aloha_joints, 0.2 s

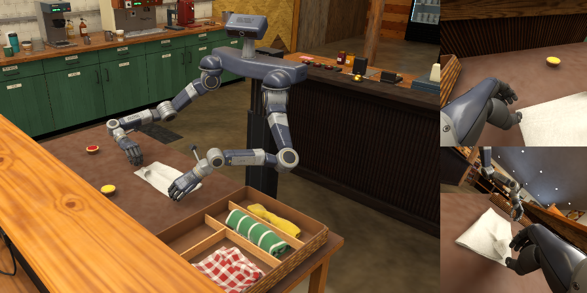R joints 41 55 -49 38 104 -96 -101, 546 -235 44, 4 50 -86, 6 86 50, 21, tips 15 29 124, 21 65 125, 4 65 125, -12 65 122, -28 67 109. L joints 48 49 -79 86 50 -46 45, 583 96 48, 2 -56 -83, -100 -5 0, 26, tips 15 -26 124, 21 -67 125, 4 -67 125, -13 -67 122, -27 -69 109. Torso joints 594. Base. Camera 1449 1241 964, -63 -64 -44, -71 70 0
[0.835, 0.851, -1.385, 1.493, 0.878, -0.809, 0.790, 0.27, 0.015, -0.026, 0.124, 0.021, -0.067, 0.125, 0.004, -0.067, 0.125, -0.013, -0.067, 0.122, -0.027, -0.069, 0.109, 0.718, 0.957, -0.849, 0.655, 1.819, -1.669, -1.760, 0.22, 0.015, 0.029, 0.124, 0.021, 0.065, 0.125, 0.004, 0.065, 0.125, -0.012, 0.065, 0.122, -0.028, 0.067, 0.109, 0.594, 0.000, 0.000, 0.000]

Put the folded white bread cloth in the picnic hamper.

[0.865, 0.895, -1.363, 1.537, 0.927, -0.863, 0.783, 0.27, 0.015, -0.026, 0.124, 0.021, -0.067, 0.125, 0.004, -0.067, 0.125, -0.013, -0.067, 0.121, -0.027, -0.070, 0.109, 0.745, 0.987, -0.833, 0.690, 1.823, -1.705, -1.710, 0.22, 0.015, 0.029, 0.124, 0.021, 0.065, 0.125, 0.004, 0.065, 0.125, -0.013, 0.065, 0.121, -0.028, 0.067, 0.109, 0.594, 0.000, 0.000, 0.000]
